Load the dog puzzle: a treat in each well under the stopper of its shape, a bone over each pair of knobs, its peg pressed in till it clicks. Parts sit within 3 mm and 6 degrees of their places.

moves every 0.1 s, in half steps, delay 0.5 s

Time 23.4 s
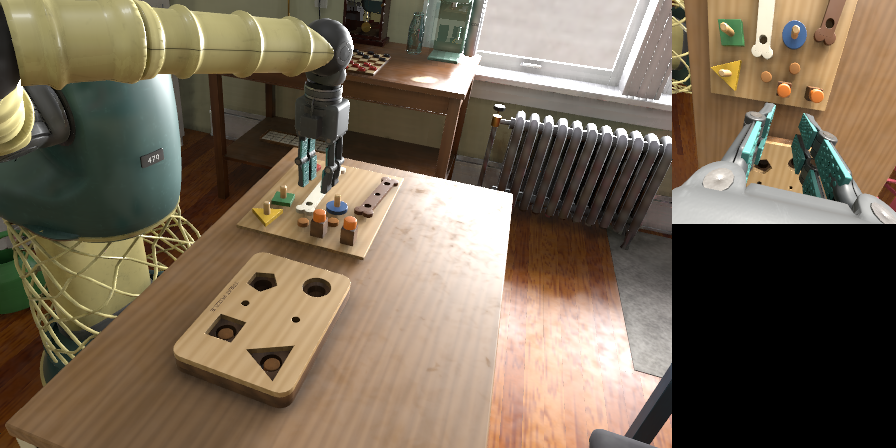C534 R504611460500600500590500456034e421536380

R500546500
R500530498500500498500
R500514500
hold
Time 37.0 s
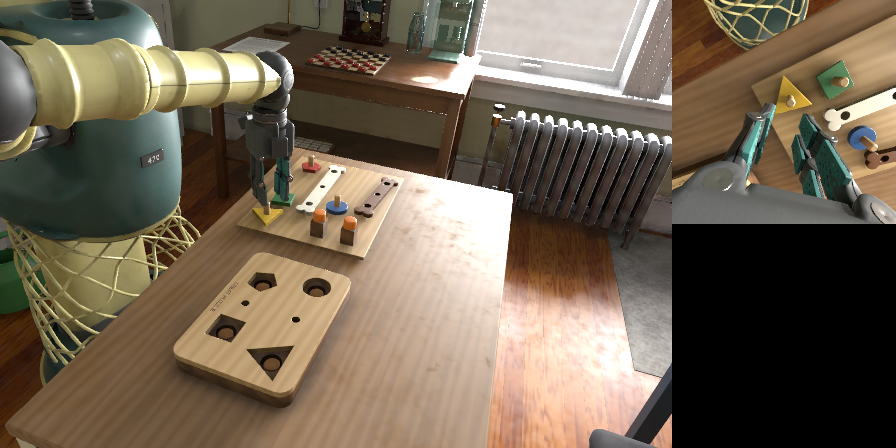C534 R476629474500600499588500547034e418546372

hold
R500516500
R500532500
R500532500
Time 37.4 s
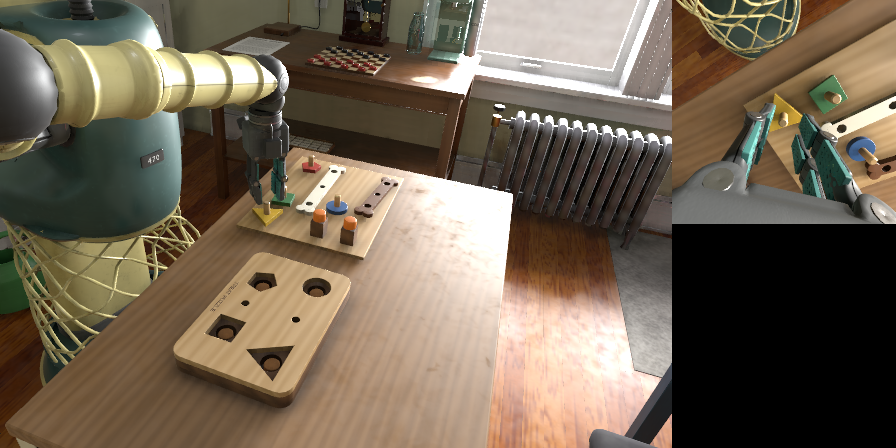C534 R474631477500600500590500544034e420546373

R500522500
hold
R500504500
R500500500500500500466
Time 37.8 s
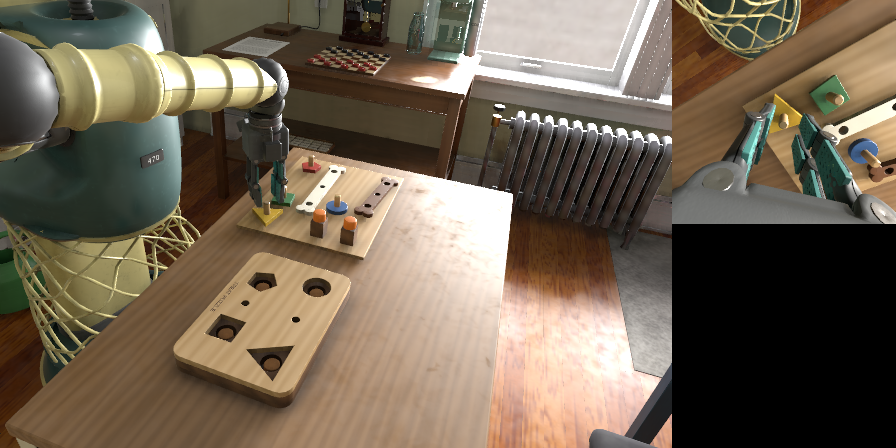C534 R474635477500600500590500544034e421548373

hold
hold
hold
hold
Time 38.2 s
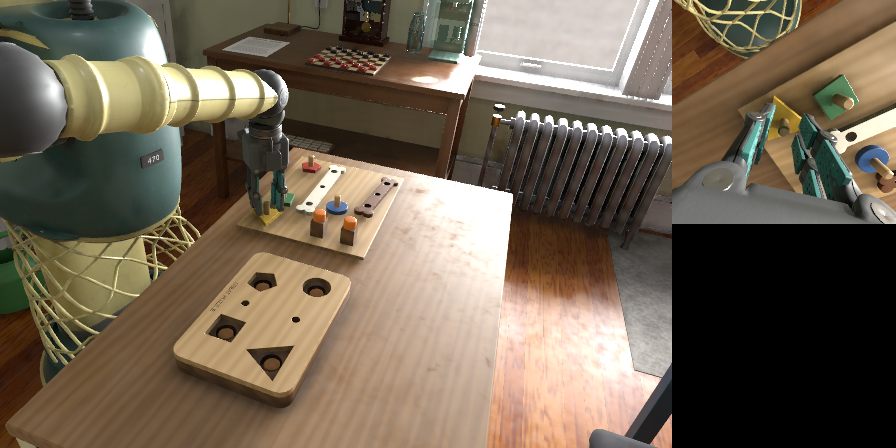C534 R474638477500600500590500544034e422549373

hold
hold
hold
R502476498
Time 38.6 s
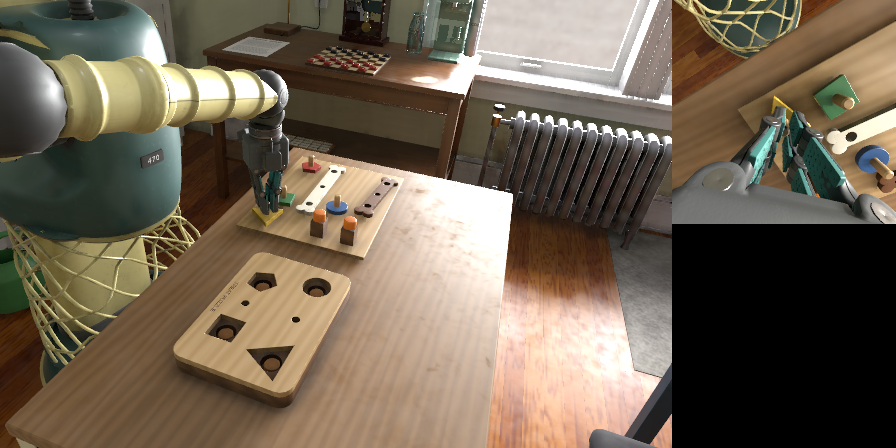C534 R474638477500600500590500544008e422549373

R502454488
R505446457500498500500
R509452424500496500500
R512470404
R515486397498498502500
R517496395498496500500e436530456
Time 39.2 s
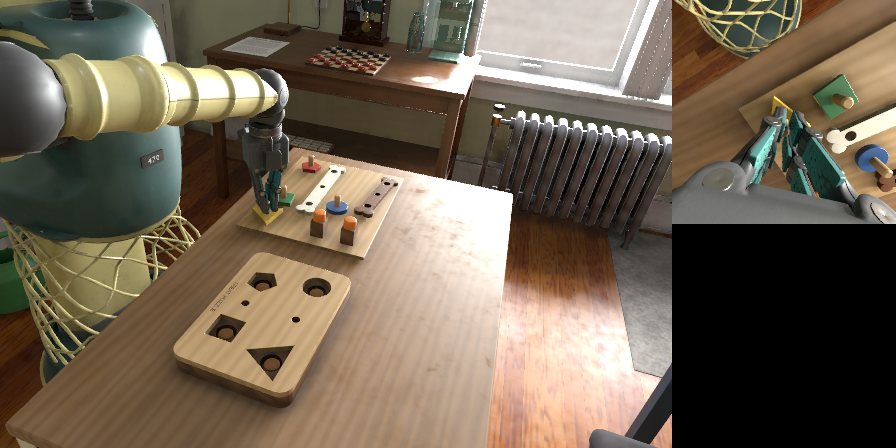C534 R475634476500600500590499544008e419547372

R515500395498496500500e438534457
R513500392
R513500394498498500500
R515500393498496500500
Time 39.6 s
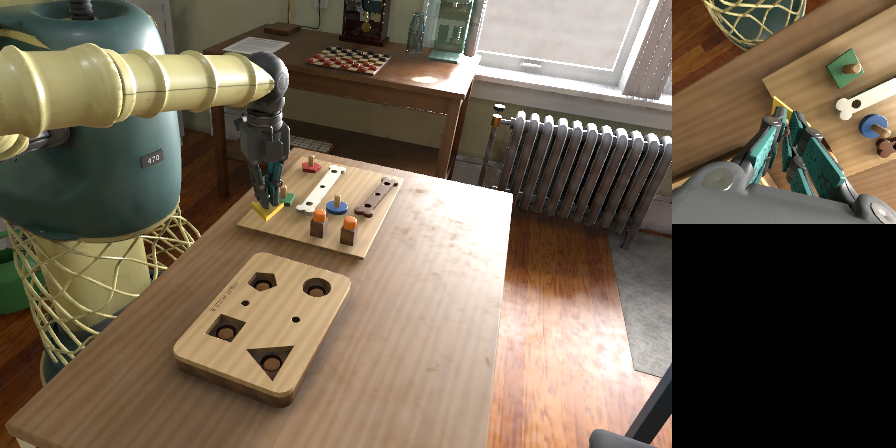C534 R477626459500600501589499546008e404549362

R517500393498496500500
R515502395
R515502395498498498500
R515500393498496498500
